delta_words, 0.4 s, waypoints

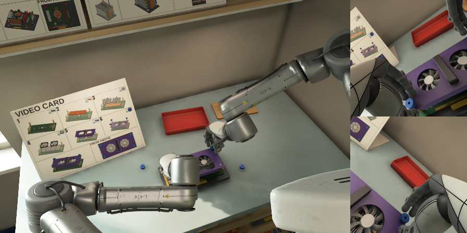R 122 829 640, 0 100 -1, -44 1 90, 24, tips 15 31 134, 26 71 135, 7 71 135, -11 45 66. L -27 829 508, -1 100 -1, 44 -1 -90, 24, tips 15 -31 133, 26 -70 135, 7 -71 135, -11 -45 66. Base. Camera 1734, -2 72 70, 100 3 0

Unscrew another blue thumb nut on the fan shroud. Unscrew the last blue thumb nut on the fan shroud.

R left 5 up 1 cw 55 open 1t500499501i500500499m500500500r500499505 L left 4 near 2 cw 55 tipright 1 close 1t500500501i500501500m500501501r500502505 B500500500
